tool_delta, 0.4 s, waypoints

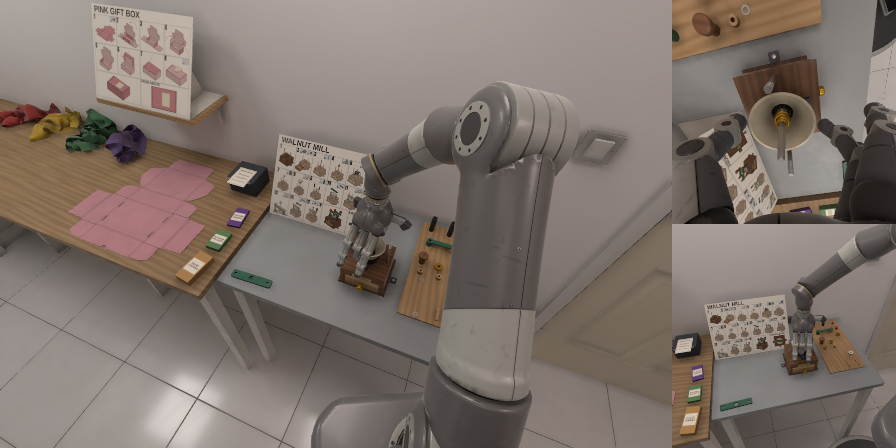R 103 744 594, -1 100 0, -60 -1 -80, 99, tips 0 -64 176, 30 109 169, 0 58 178, -30 110 169. Base. Camera 900, 0 74 67, 100 0 0

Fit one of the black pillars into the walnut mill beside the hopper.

R500496495500500501502t500501500i500514489m500503500r500514489 B500500500
